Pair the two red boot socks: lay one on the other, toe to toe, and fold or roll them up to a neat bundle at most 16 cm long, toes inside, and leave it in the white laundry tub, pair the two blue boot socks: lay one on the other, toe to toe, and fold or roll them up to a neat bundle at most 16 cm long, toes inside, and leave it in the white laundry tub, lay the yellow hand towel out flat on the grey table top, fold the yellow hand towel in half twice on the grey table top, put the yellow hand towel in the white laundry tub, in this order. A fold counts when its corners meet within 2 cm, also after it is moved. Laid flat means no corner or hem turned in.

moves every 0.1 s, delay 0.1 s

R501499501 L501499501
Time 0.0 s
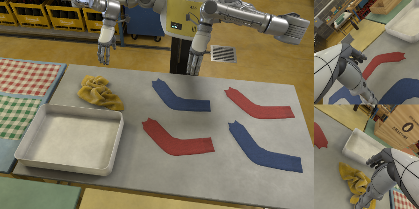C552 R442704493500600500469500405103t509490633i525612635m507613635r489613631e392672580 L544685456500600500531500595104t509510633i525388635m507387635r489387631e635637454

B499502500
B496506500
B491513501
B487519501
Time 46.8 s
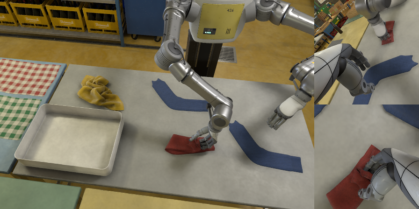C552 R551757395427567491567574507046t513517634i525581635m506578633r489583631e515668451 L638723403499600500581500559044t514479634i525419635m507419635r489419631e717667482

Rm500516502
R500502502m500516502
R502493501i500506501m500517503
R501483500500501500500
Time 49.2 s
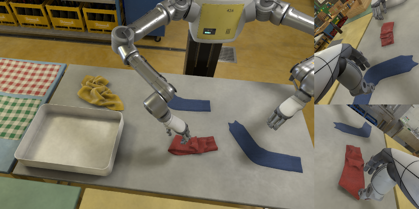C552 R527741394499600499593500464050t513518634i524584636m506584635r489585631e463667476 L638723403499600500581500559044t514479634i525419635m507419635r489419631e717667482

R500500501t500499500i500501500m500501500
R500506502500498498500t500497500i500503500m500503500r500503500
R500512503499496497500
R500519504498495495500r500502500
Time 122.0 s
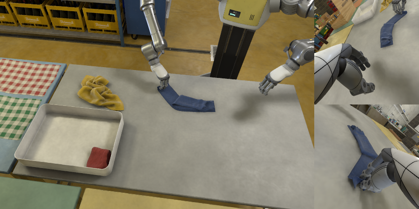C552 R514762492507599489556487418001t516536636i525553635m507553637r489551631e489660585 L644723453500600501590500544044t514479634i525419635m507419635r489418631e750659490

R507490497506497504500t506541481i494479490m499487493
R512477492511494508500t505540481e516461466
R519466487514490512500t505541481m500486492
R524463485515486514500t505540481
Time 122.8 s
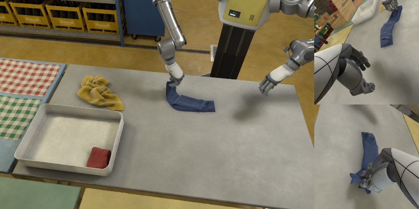C552 R529743481474595516577531444000t516538635i525552635m505552636r489551631e507637556 L643723453500600501590500544044t514479634i525419635m507419635r489418631e750659490

R533491482509484514500t505539481
R527493485506487511500t505539481
R514496493504492506500t505539481
R504498499t505539481
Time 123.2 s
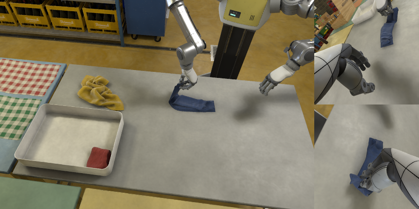C552 R540740475456588519580547463000t516538635i525552635m505552636r489551631e518636544 L644723453500600501590500544044t514479634i525419635m507419635r489418631e750659491

Rt505539481
Rt505539481
Rt505539481
R500499501t505539481
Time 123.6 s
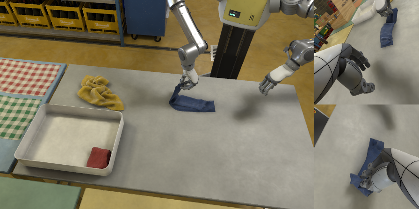C552 R540740475456588519580548464000t516538635i525552635m505552636r489551631e520636542 L644723453500600501590500544044t514479634i525419635m507419635r489418631e750659491

R499499501t505539481
Rt505539481
Rt505539481
Rt505539481
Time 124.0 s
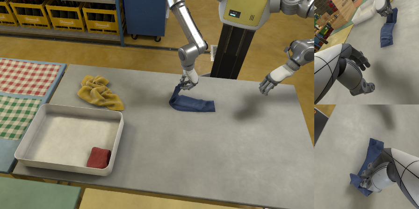C552 R540740475456588519580548464000t516538635i525552635m505552636r489551631e520636542 L644723453500600501590500544044t514479634i525419635m507419635r489418631e750659491

Rt505539481
Rt505539481
R505501498500497502500t505539481e510500491
R514503493501493506500t505539481
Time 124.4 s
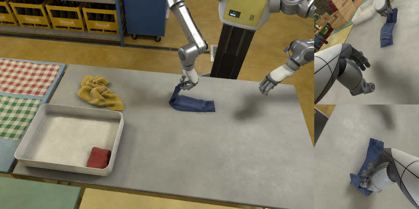C552 R540740474455587519580549465000t516538635i525552635m505552636r489551631e521635541 L644723453500600501590500544044t514479634i525419635m507419635r489418631e750659491

R525506486503488511500t505539481
R534511481504484514500t505539481
R538516480504484515500t505539481e551517463
R535521482503486513500t505539481e550521467
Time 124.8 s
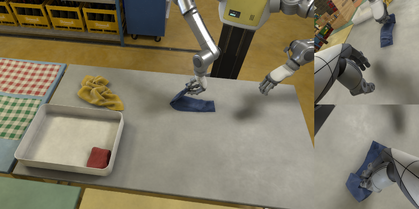C552 R550743468439578513576562482000t516538635i525552635m505552636r489551631e532637532 L644723453500600501590500544044t514479634i525419635m507419635r489418631e750659491

R529524485502489510500t505539481e542526474
R523526488501492507500t505539481e534529480
R518524491500494504500t505539481
R513518493499496503500t505539481
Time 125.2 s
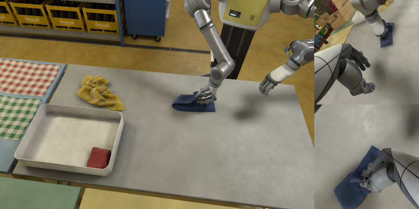C552 R562754461428569506568573495000t516538635i525552635m505552636r489551631e550647521 L644723453500600501590500544044t514479634i525419635m507419635r489418631e750659490

R508511496499498502500t505539481
Rt505539481
Rt505539481
Rt505539481
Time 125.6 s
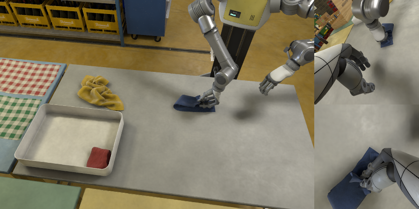C552 R565758459426567504567574496000t516538635i525552635m505552636r489551631e556652518 L644723453500600501590500544044t514479634i525419635m507419635r489418631e750659490

Rt505539481
Rt505539481
Rt505539481
Rt505539481
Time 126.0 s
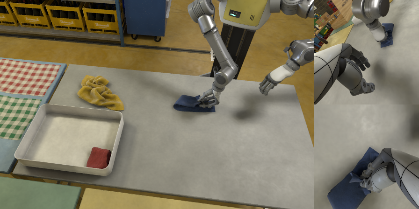C552 R565758459426567504567574496000t516538635i525552635m505552636r489551631e556652518 L644723453500600501590500544044t514479634i525419635m507419635r489418631e750659490

Rt505539481
Rt505539481
Rt505539481
Rt504532485i496485493m500494495r500504501
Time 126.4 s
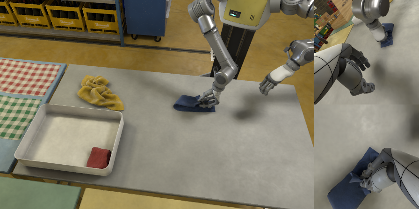C552 R565758459426567504567574496000t516539635i525552635m505552636r489551631e555652518 L644723453500600501590500544044t514479634i525419635m507419635r489418631e750659490

Rt500510495i500504500m501510499r500515502
Rt497485499i501524501m501525500r500526501
Rt496476500i501526500m501528501r500525499
Rt496476501i499521499m500520500
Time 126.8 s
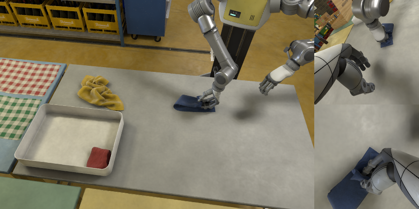C552 R565758459426567504567574496018t516534634i525567636m506569635r489571633e555652518 L644723453500600501590500544044t514479634i525419635m507419635r489418631e750659490

Rt498489500i499512499m500516500r500509499
Rt500498500i500508499m500515500r500506500
Ri501507500m500515501r500505500
Ri501506500m500514501
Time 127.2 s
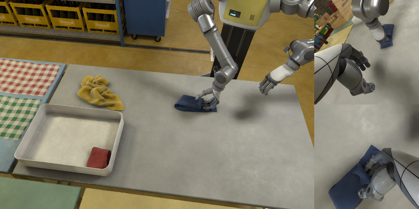C552 R565757459426567503567574495046t513517634i524582635m506579633r489584631e555652519 L644723453500600501590500544044t514479634i525419635m507419635r489418631e750659490

Ri500506501m500514502
R501498501m501514502
R503489500m501514502
R499477500499502496500m501512502
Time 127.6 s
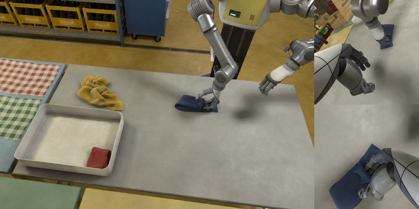C552 R565755458426568503567574495052t513518634i525586635m507586635r489586631e555651519 L644723453500600501590500544044t514479634i525419635m507419635r489418631e750659490

R491466500497506489500i500499500m500506501r500499500e476479512
R480468502495510482500i500496500m499495500r500498500
R471479504493513477500m499490499
R465490506492514474500m500491499
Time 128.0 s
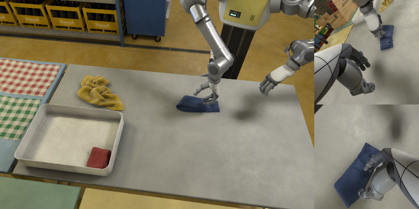C552 R561744458441580506579559485054t513518634i525585636m506591636r489585631e545643524 L644723453500600501590500544044t514479634i525419635m507419635r489418631e750659490

R463493506492514473500e440516535
R464494507492514473500m500498500e445521537
R465494507492515472500e450527538
R469495507493513476500
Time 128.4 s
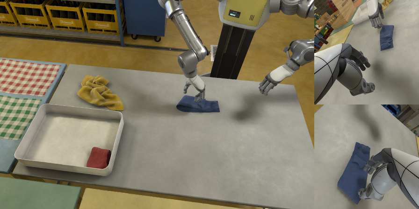C552 R547742460482598503590517460050t513518634i525584636m506584635r489584631e514650543 L644723453500600501590500544044t514479634i525419635m507419635r489418631e750658491

R475497506495510483500
R485499504497505490500
R494499502499502496500
hold
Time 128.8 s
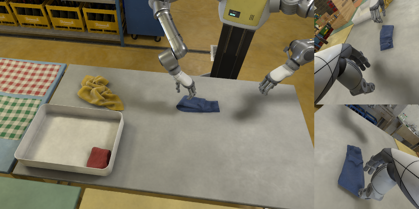C552 R540742461499600499587500451050t513518634i525584636m506584635r489584631e507656550 L643723453500600501590500544044t514479634i525419635m507419635r489418631e750659491

hold
hold
hold
hold
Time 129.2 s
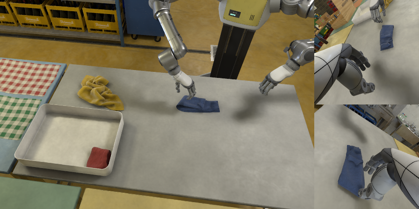C552 R540741461499600499587500451050t513518634i525584636m506584635r489584631e506656551 L644723453500600501590500544044t514479634i525419635m507419635r489418631e750659491

R501499502
hold
hold
R500500501500500499500
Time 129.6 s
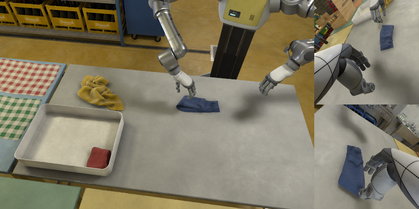C552 R540741461499600499587500451050t513518634i525584636m506584635r489584631e506656551 L644723453500600501590500544044t514479634i525419635m507419635r489418631e750659491

R501506502499498498500t500497500i500502500m500503500r500503500
R502512503498495497500
R502520505498492496500i500502500
R503524505498490495500
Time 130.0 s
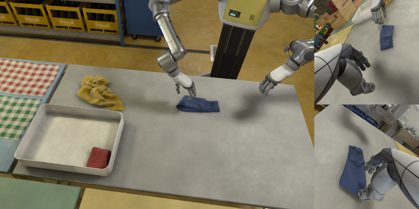C552 R541745462503600498589497455054t513516634i525586636m506586635r489587631e506659551 L644723453500600501590500544044t514479634i525419635m507419635r489418631e750659491

R503526505498491495500e505532494
R503524505498493495500e506527494
R502522504498495497500e506522495
R501520502
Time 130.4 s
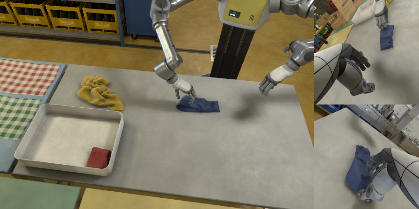C552 R543756463510599496594489467055t513515634i525586636m506587635r489587631e507671550 L644723453500600501590500544044t514479634i525419635m507419635r489418631e750659491

R501516501
R500510501
R500505501500500500500
hold
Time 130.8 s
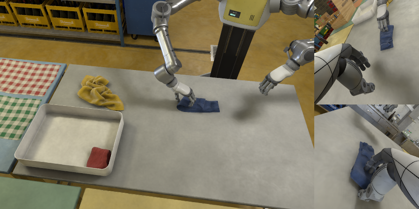C552 R543762463510599496594489468055t513515634i525586636m506587635r489587631e508677549 L644723453500600501590500544044t514479634i525419635m507419635r489418631e750659491

hold
hold
R500502502
hold
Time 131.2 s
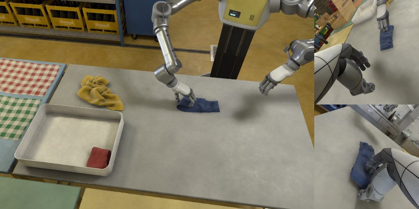C552 R543762463510599496594489468055t513515634i525586636m506587635r489587631e508677548 L644723453500600501590500544044t514479634i525419635m507419635r489418631e750659491

Rt501504500i500496500m500497500r500496500
R502502501t501505500i500495500m500495500r500495500
R503502500i500495500r500495500
R504502500t501505500i500495500m500495500r500495500
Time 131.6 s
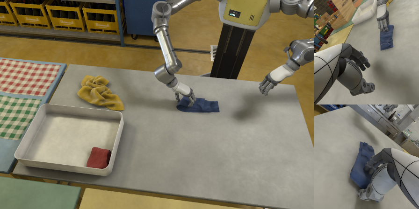C552 R543762463510599496594489468050t513517634i525583636m506583635r489583631e508677548 L644723453500600501590500544044t514479634i525419635m507419635r489418631e750659491

R503502500i500494500m500495500r500495500
R503502501t501504500i500494500m500495500r500495500
R503502501t501504500i500494500m500496500r500495500
R503502501t501505500i500494499m500496500r500495500
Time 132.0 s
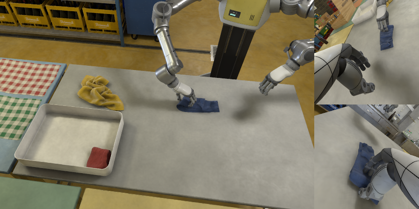C552 R545762463511599496594489468041t514520634i525577636m506578635r489577631e509677548 L644723453500600501590500544044t514479634i525419635m507419635r489418631e750659491

R503502501i500494499m500496500r500495500
R503502501t501505500i500494500m500496501r500495500
R503502501t501505500i500496500m500496501r500495500
R503502501t501505500i500495500m500496500r500495500
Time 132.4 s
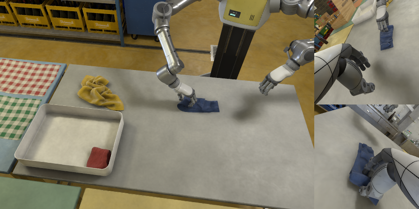C552 R546762462511599495594488468029t514526634i525571635m506571635r489570632e509677547 L644723453500600501590500544044t514479634i525419635m507419635r489418631e750659491

R502502501t501505500i500495500m500496500r500495500
R502502501t501505500i500495500m500496500r500494500
R503502501t501505500i500495500m500496501r500494500
R503502501t501505500i500495500m500496501r500494500
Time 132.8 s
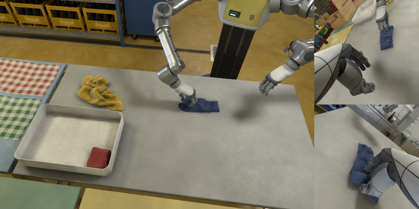C552 R547762462511599495594488468020t515530634i525566636m506567635r489564632e509677547 L644723453500600501590500544044t514479634i525419635m507419635r489418631e750659491

R503502500t501506500i500495500m500496501r500494500
R503503500t501506500i500494500m500495500r500494500
R503503501t501507500i500494500m500495500r500494499
R503503501t501503499i500493499m500495500r500494499
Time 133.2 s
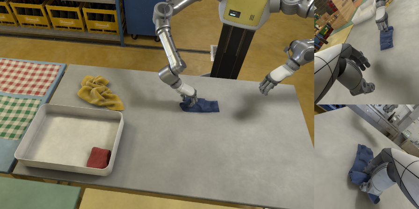C552 R549761461511599495594488468013t515532635i525560636m507561635r489556632e510677547 L644723453500600501590500544044t514479634i525419635m507419635r489418631e750659491

Ri500493499m500495500
Ri500495499m500494500
Ri500499499m500494500
R500504502t502512498i499495499m500498499
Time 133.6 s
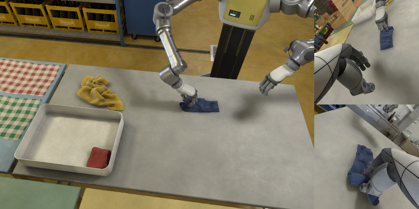C552 R549761461511599495594488468011t515529635i525556636m507557636r489552631e510677546 L644723453500600501590500544044t514479634i525419635m507419635r489418631e750659491

Rt503526492i497488495m499495496
Rt505538486i495481492m499491495
Rt505540483i494479490m499490495
Rt505538483
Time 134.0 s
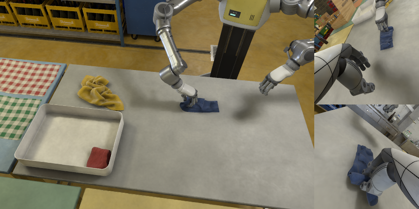C552 R550761461511599495594488468005t516534635i526554636m507556635r489552631e510677546 L644723453500600501590500544044t514479634i525419635m507419635r489418631e750659490

Rt505539483m499489494
Rt505539483
R501499502501500503500t505539483i493479490m499488495
R504493502503499508500t505539483e507482490
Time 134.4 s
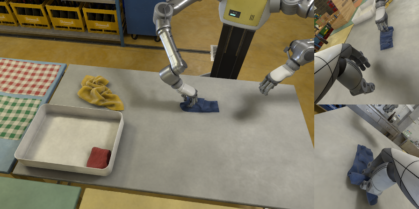C552 R549761461510599495594489468005t516534635i526554636m507556635r489553632e510677546 L644723453500600501590500544044t514479634i525419635m507419635r489418631e750659491

R510484501505497513500t505539483e513466483
R517473499506495518500t505540483i493479490m498487494
R523470499505493521500t505540482
R527472499505492522500t505541482m498486493
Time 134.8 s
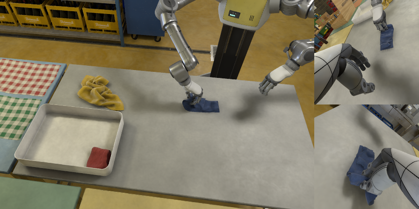C552 R554754460490599502596511473004t516534635i526553635m507556636r489553632e515664541 L644723453500600501590500544044t514479634i525419635m507419635r489418631e750659491

R529479499505491521500t505541482
R530486498504491521500t505541482
R527492499503493518500t506542482e544479476
R521494500502494514500t506542482e536486482
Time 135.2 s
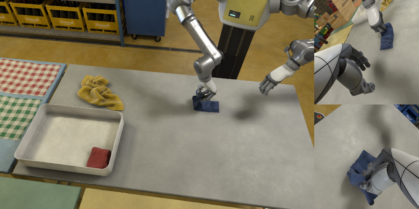C552 R565746460459591505590541487003t516534635i525552635m509555636r489553632e530649530 L644723453500600501590500544044t514479634i525419635m507419635r489418631e750659491

R512496501501496508500t506542482
Rt506542482
R499499502t506542481m496486493
R499499502t506542481
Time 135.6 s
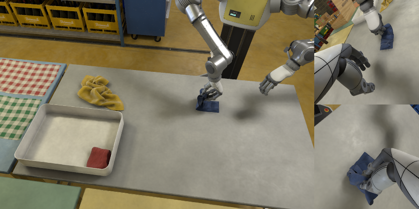C552 R569745459450587504586550491003t516534636i525553635m509555636r489553632e540645526 L644723453500600501590500544044t514479634i525419635m507419635r489418631e750659490

Rt506542481
Rt506542481
Rt506542481
Rt506542481
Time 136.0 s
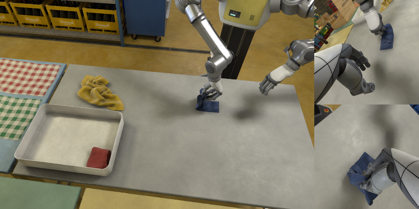C552 R569745459450587504586550491003t516534636i525553635m508555636r489553632e540645526 L644723453500600501590500544044t514479634i525419635m507419635r489418631e750659491

Rt506542481
Rt506542481
R503500501500499503500t506542481
R511502500500497507500t506542481
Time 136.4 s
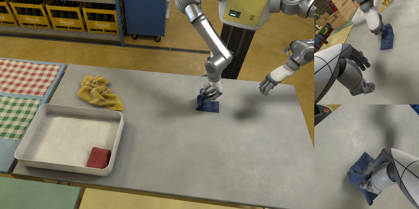C552 R569745459450587504586550491003t516534636i525553635m508555636r489553632e540645526 L644723453500600501590500544044t514479634i525419635m507419635r489418631e750659491

R521506499501495512500t506542481
R531512498501493517500t506542481
R535518497500492518500t506542481e558512480
R533521498500493516500t506542481e556518483
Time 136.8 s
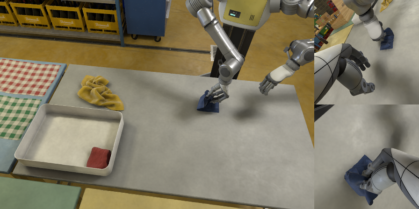C552 R578749458434575500575566499003t516534636i525552635m507555636r489553632e553646520 L644723453500600501590500544044t514479634i525419635m507419635r489418631e750659491

R526520499500495512500t506542481e543520490
R517515501499497507500t506542481
R509509501499498503500t506542481i494480490
R503504502t506542481
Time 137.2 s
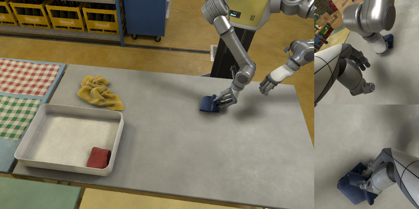C552 R588756457424565496565576503003t516534636i525552635m507555636r489553632e571652515 L644723453500600501590500544044t514479634i525419635m507419635r489418631e750659490

Rt506542481
Rt506542481
Rt506542481
Rt506542481
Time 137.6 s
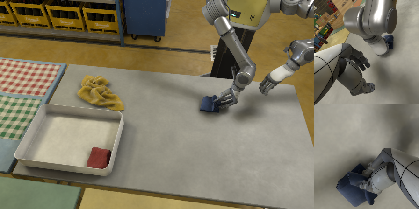C552 R588757457424564495564576503003t516534636i525552635m507555636r489553632e572653515 L644723453500600501590500544044t514479634i525419635m507419635r489418631e750659490

R499499501t506542481
R498499501t506542481
Rt506542481
Rt506542481
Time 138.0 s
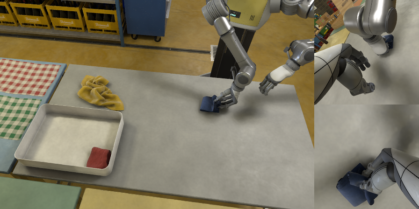C552 R588757457424565495565576503003t516534636i525552635m507555636r489553632e572653515 L644723453500600501590500544044t514479634i525419635m507419635r489418631e750659490

Rt506542481
Rt506542481
Rt506542481r500499500
Rt504531487i497490495m499495496r500506501
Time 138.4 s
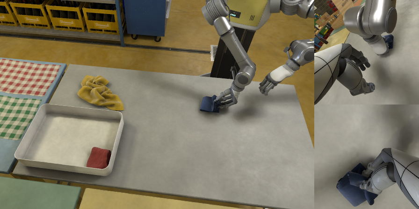C552 R588757457424565495565576503003t516534636i525552635m507555636r489553632e572653515 L644723453500600501590500544044t514479634i525419635m507419635r489418631e750659490

Rt500507496i500513502m499511499r500515501
Rt498486499i501527500m499524499r500525500
Rt497479500i499524500r500524499
Rt497480500i498519498m499516499
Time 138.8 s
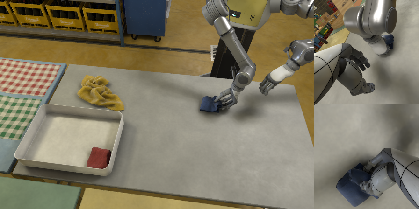C552 R588757457424565495564576503035t514525634i526576636m507576635r489577632e572653515 L644723453500600501590500544044t514479634i525419635m507419635r489418631e750659490

Rt499492500i499508499m500508500r500507499
Rt500499500
hold
hold
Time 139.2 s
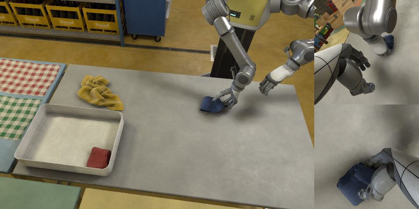C552 R588756457424565495564576503049t513517634i525583635m506583635r489584631e572653515 L644723453500600501590500544044t514479634i525419635m507419635r489418631e750659490

R500497502t500501500
R502486501m500502500
R504472501500501498500m500501500
R496465502499503489500e475478507
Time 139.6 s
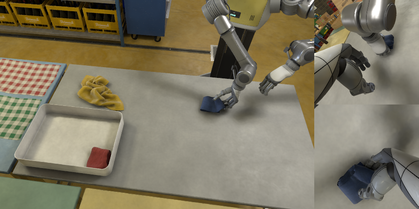C552 R589753457424565495565576503050t513518634i525584635m506584635r489584631e572651515 L644723453500600501590500544044t514479634i525419635m507419635r489418631e750659490

R483466503499505478500e447480514
R472475504499506470500e429493520
R467485505498507467500e424509524
R466491505498507467500e427523528
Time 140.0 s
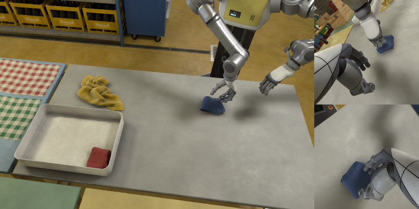C552 R583742458449586498586551497050t513518634i525584635m507584635r489584631e552642521 L644723453500600501590500544044t514479634i525419635m507419635r489418631e750659490

R467492505499507467500e434534530
R470494505499506470500e447537528
R473495504499505475500
R483497503499504485500
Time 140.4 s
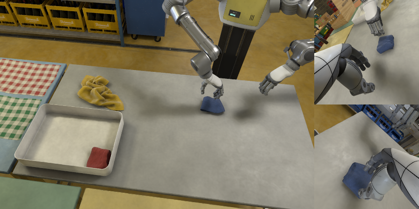C552 R571739459495600499599505488050t513518634i525584635m507584635r489584631e521656536 L644723453500600501590500544044t514479634i525419635m507419635r489418631e750659491

R493499502500502494500
hold
hold
hold
